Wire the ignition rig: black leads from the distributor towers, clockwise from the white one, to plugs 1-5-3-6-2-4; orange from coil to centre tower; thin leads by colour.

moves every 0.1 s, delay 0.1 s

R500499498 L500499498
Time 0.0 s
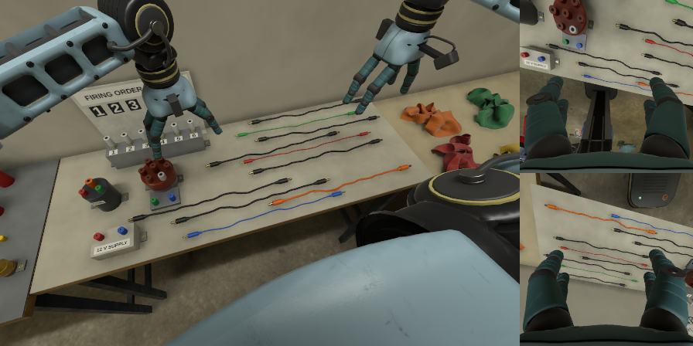C557 R564578350500600500413500450112t519434631i519566631m481566631r481434631e611534291 L462589330500600500587500550112t519566631i519434631m481434631r481566631e418540267 E470557

R500502498 L500502498
R500508498e500510501 L499509498e501509501
R499517498e500518501 L499518498e501518501
R499526499e500524501 L499527499e501526501
R499528499e500524501 L500528499e501527501
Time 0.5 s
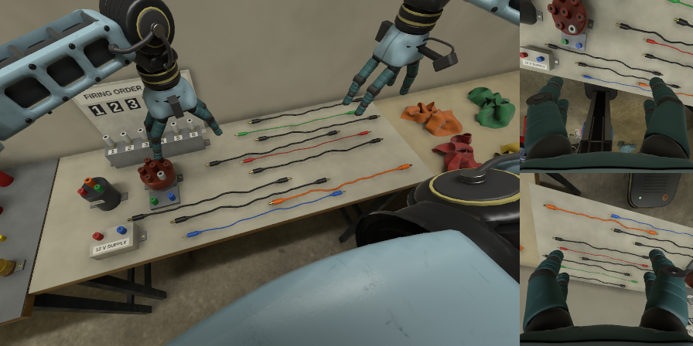C557 R564578350500600500413500450112t519434631i519566631m481566631r481434631e611535291 L462589330500600500587500550112t519566631i519434631m481434631r481566631e418541267 E470557

R500525499e500522500 L500525499e501524501
R500521498e500522500 L500521498e501522500
R500521498e499524501 L499521497e501522500
R500523498e499527501 L499523497e501525500
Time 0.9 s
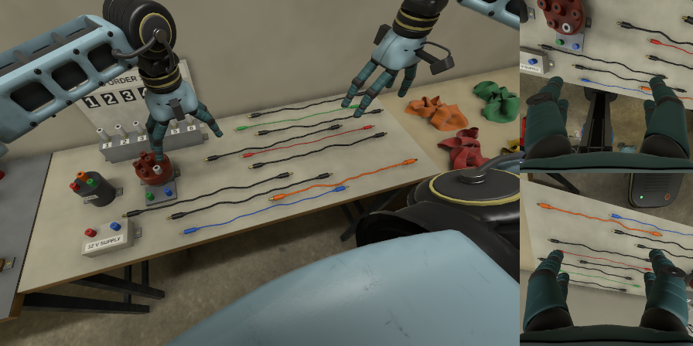C557 R564580350500600500413500450112t519434631i519566631m481566631r481434631e611534290 L462591330500600500587500550112t519566631i519434631m481434631r481566631e418541267 E470557

R500522498e499530502 L499522498e502526501
R499516498e500526503 L500516499e503521501
L500508499
hold
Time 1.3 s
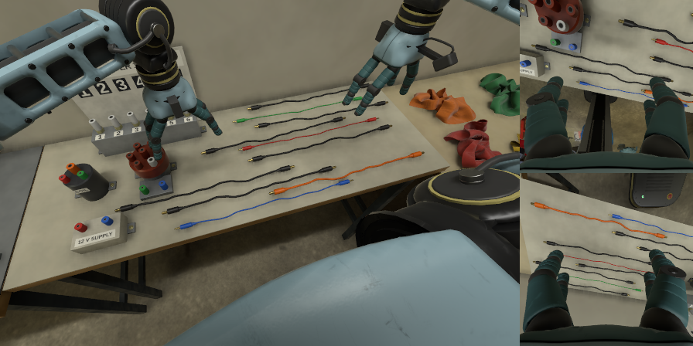C557 R564578350500600500413500450112t519434631i519566631m481566631r481434631e611534291 L462589330500600500587500550112t519566631i519434631m481434631r481566631e418540267 E470557

hold
hold
hold
R500500499
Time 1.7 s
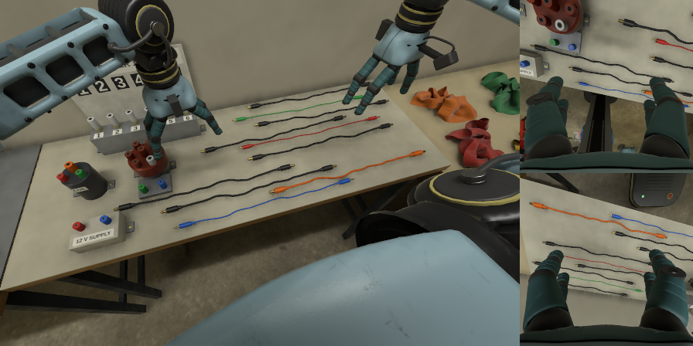C557 R564578350500600500413500450112t519434631i519566631m481566631r481434631e611535291 L462589330500600500587500550112t519566631i519434631m481434631r481566631e418541267 E470557

hold
hold
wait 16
R500501498t500511500i500490500m500490500r500510500 L500501498t500489500i500511500m500511500r500489500
R500503498t500512500i500488500m500488500r500512500 L500503498t500488500i500512500m500512500r500488500
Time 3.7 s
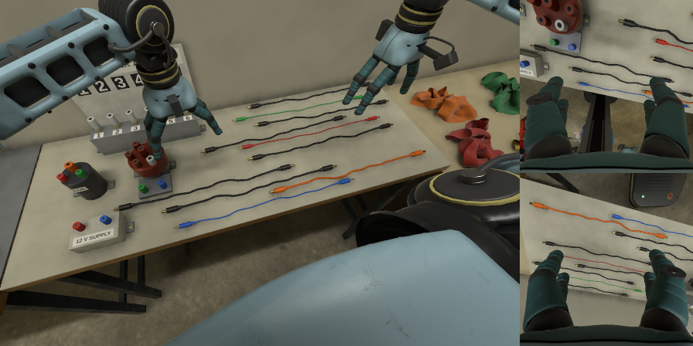C557 R564578350500600500413500450112t519434631i519565631m481565631r481435631e611535291 L462589330500600500587500550112t519566631i519434631m481434631r481566631e418541267 E470557

Rt500511500i500489500m500489500r500511500 Lt500489500i500511500m500511500r500489500
Rt500510499i500490499m500490499r500510499 Lt500489500i500511500m500511500r500489500
Rt500511498i500489499m500489499r500511499 L499500499t500489499i500511500m500511500r500489500
Rt500511494i500489496m500489496r500511496 Lt500489494i500511496m500511496r500489496
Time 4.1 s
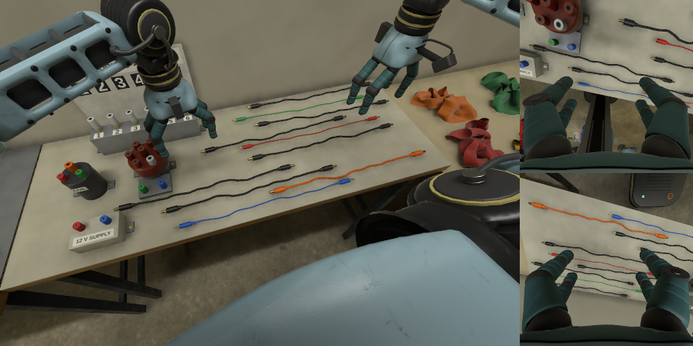C557 R564579350500600500413500450085t519450631i519551631m481551631r481449631e611535290 L462590330500600500587500550085t519550631i519449631m481449631r481551631e418541267 E470557

Rt500515486i500488489m500488489r500512489 Lt500488487i500511490m500511490r500489490
Rt500516483i500483482m500483482r500517482 Lt500484483i500515484m500515484r500485484
Rt500513486i500485484m500485484r500515484 Lt500487486i500515484m500515484r500485484
R499499498t500509491i500489488m500489488r500511488 L500499497t500490490i500512487m500512487r500488487
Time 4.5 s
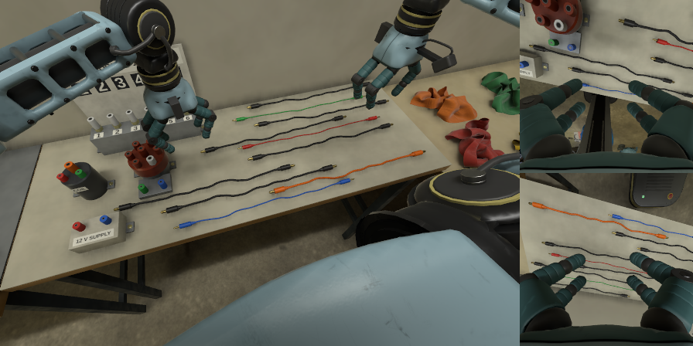C557 R564579350500600500413500450048t519469616i519534619m481534619r481466619e611535290 L462590330500600500587500550051t519532617i519465621m481465621r481535621e418541267 E470557

R499498497t500508495i500491492m500491492r500509492 Lt500492494i500509491m500509491r500491491
Rt500508498i500492496m500492496r500508496 L499499497t500492497i500508495m500508495r500492495
Rt500502499i500492498m500492498r500508498 Lt500497499i500508497m500508497r500492497
Rt500503499i500496499m500496499r500504499 Lt500496500i500502499m500502499r500498499
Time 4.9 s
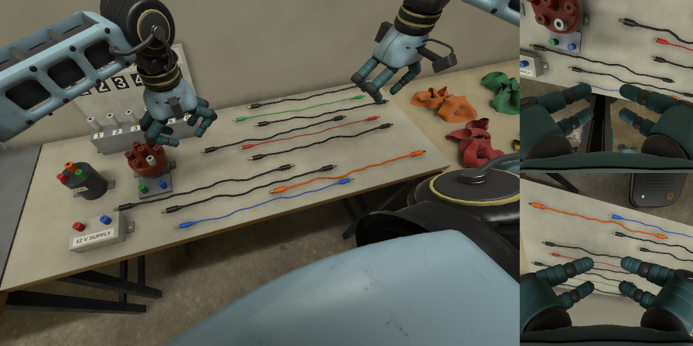C557 R564579350500600500413500450027t519479610i519523610m481523610r481477610e611535290 L462590330500600500587500550029t519521609i519476610m481476610r481524610e418541267 E470557

Rt500503499i500496498m500496498r500504498 Lt500498499i500503498m500503498r500497498
Rt500508496i500492494m500492494r500508494 Lt500492495i500511493m500511493r500489493
Rt500502499i500495498m500495498r500505498 Lt500496498i500507497m500507497r500493497 B500497497
Rt500499501i500501501m500501501r500499501 Lt500493495i500512493m500512493r500488493 B501487487
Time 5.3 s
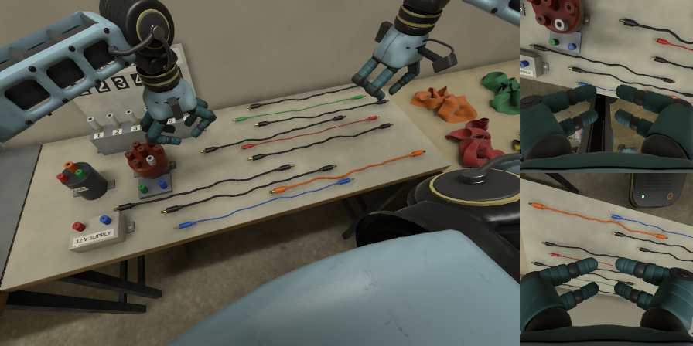C557 R564579350500600500413500450015t519484607i519516607m481516607r481484607e611535290 L461590330500600500587500550016t519516607i519484606m481484606r481516606e418541267 E470557

R501500499 Lt500503503i500496504m500496504r500504504 B502474473
Lt500504503 B503462460
B503454452
Lr500504502 B503450449
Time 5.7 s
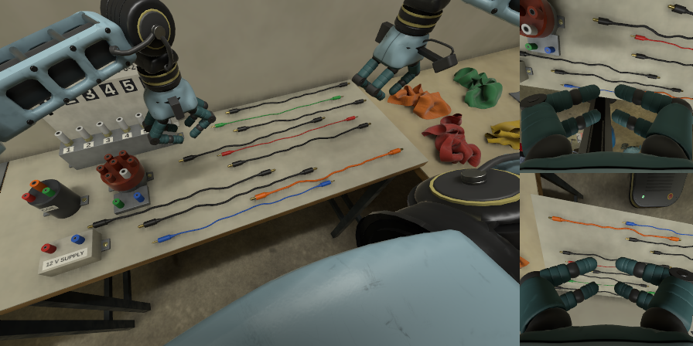C557 R564578350500600500413500450020t519482609i519518608m481518608r481482608e609535291 L462590330500600500587500550017t519517609i519484608m481484608r481516608e417541264 E470557

B502452452
B502459458
B502470469
B501484482
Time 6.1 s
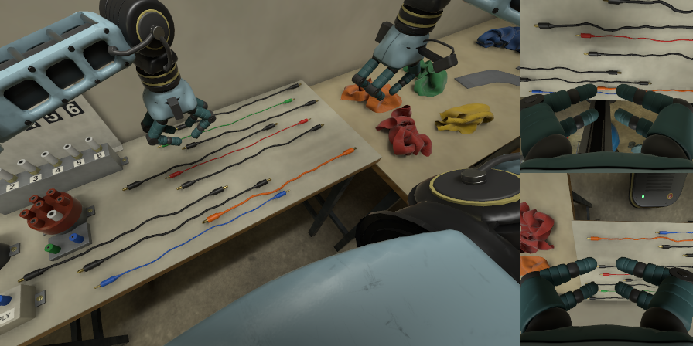C557 R563579349499600500413499450020t519482609i519518609m481518609r481482609e607534289 L461590329499600499587501550020t519518609i519482609m481482609r481519609e414541263 E470557

hold
hold
L498499497
hold
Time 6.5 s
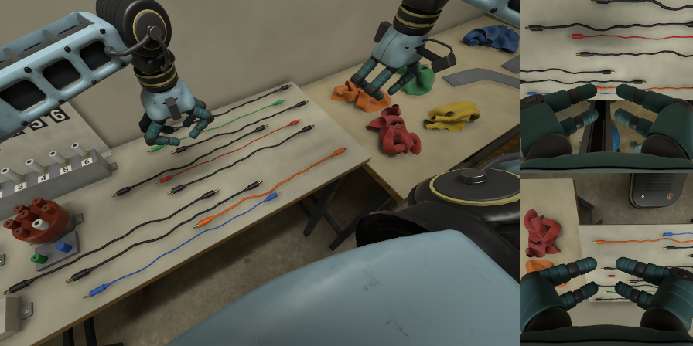C557 R563578349500600500413500450020t519482609i519518609m481518609r481482609e612535291 L461590329500600500587500550020t519518609i519482609m481482609r481519609e418541267 E470557

hold
hold
hold
hold
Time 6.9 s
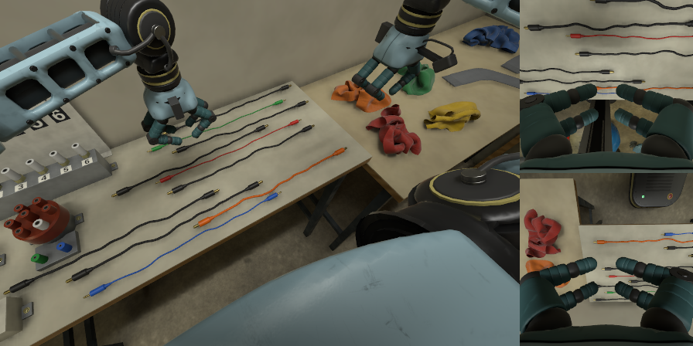C557 R564579350500600500413499450020t519482609i519518609m481518609r481482609e610535290 L462590330500600500587501550020t519518609i519482609m481482609r481519609e418541266 E470557

hold
R499501502500503500500
R497506510501510501500
R493513521502520501500
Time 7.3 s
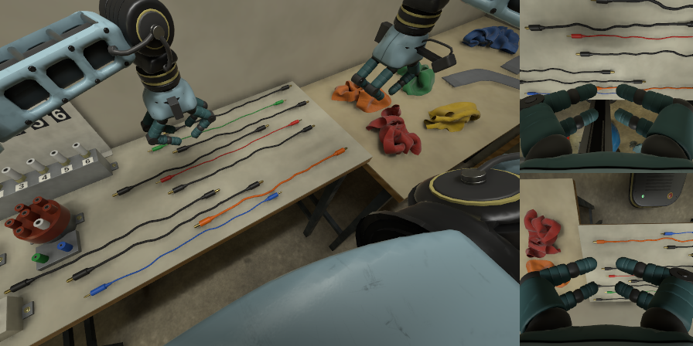C557 R564579350500600500413500452020t519482609i519518609m481518609r481482609e611535291 L462590330500600500587500550020t519518609i519482609m481482609r481519609e418541267 E470557

R486521532503531502500
R479530540502542502500
R472539545502551503500
R465547546501557503500e467555545
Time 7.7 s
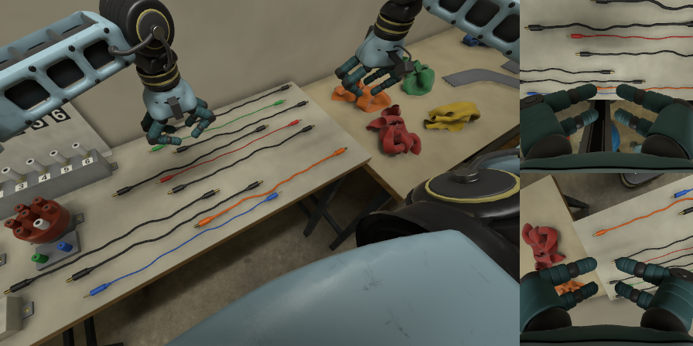C557 R559587362498600502401498487020t519482609i519518609m481518609r481482609e608542300 L461590330500600500587500550020t519518609i519482609m481482609r481519609e418541267 E470557

R459554541500560502500e460554541
R455556534499559501500e455551536
R454555524498555499500e453547529 L500499498
R457550515498548499500e456541521
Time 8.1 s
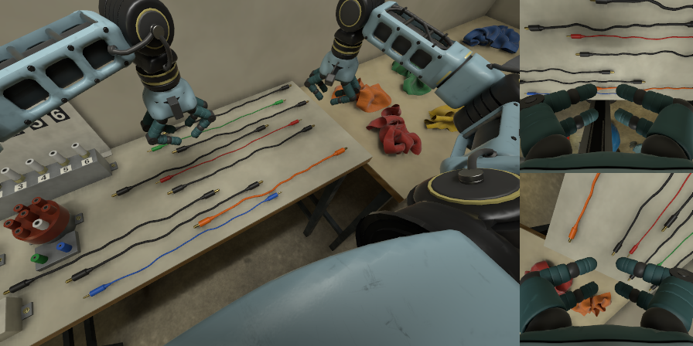C557 R545605376497600501416497554020t519482609i519518609m481518609r481481609e595561314 L462590329500600500587500550020t519518609i519482609m481482609r481519609e418541266 E470557

R463540508499539498500
R474528503500527498500
R485515500501515499500
hold
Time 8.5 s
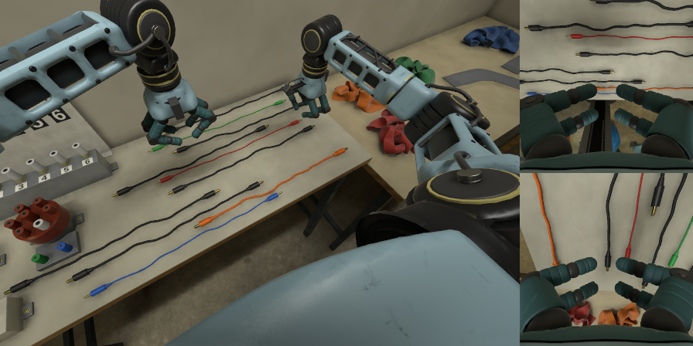C557 R534619379500600499446501584020t519482609i519518609m481518609r481481609e583573320 L462590329500600500587500550020t519518609i519482609m481482609r481519609e418541266 E470557

hold
R499499499500500500500
hold
hold
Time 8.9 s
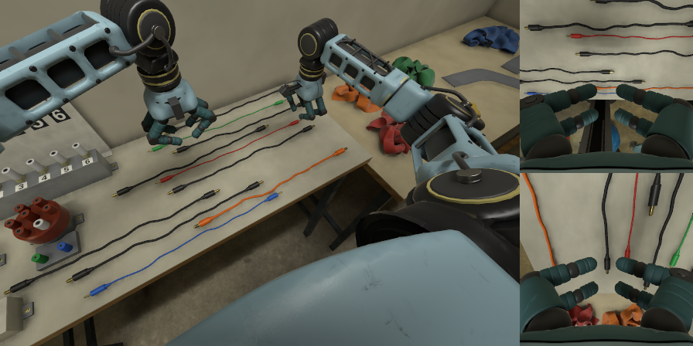C557 R533620379500600500449500586020t519482609i519518609m481518609r481481609e581574320 L462590330500600500587500550020t519518609i519482609m481482609r481519609e418541267 E470557

L501500498500500499500
R500499498 L510502499501499494500
L526506499501497486500e500504500
L545508500501494476500e500509501
